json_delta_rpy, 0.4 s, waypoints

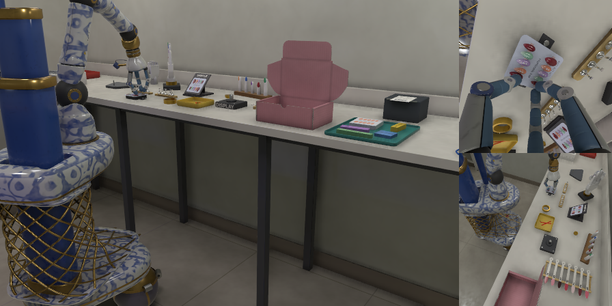R 477 -72 842, 18 -8 -98, 90 -39 20, 18, tips 0 -35 147, 7 4 147, -7 4 147. Base. Camera -1297 -922 1153, 92 24 -30, 24 -97 -1

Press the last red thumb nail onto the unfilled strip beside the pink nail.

{"arm": {"position": {"x": -1.0, "y": 0.7, "z": 0.7}, "rotation": {"roll": -0.1, "pitch": -0.3, "yaw": 0.0}, "grip": 0.14, "thumb": {"thumb_x": 0.0, "thumb_y": -3.9, "thumb_z": 0.0}, "index": {"index_x": -0.6, "index_y": 0.1, "index_z": -0.1}, "middle": {"middle_x": 0.2, "middle_y": -0.3, "middle_z": 0.0}}}
